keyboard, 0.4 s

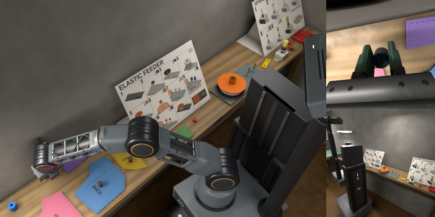R -422 1046 599, -23 94 25, 73 0 69, 27. Base. Camera 1906, 0 75 66, 100 0 0

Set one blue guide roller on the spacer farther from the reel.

> d73 r45 w33 q1 x27
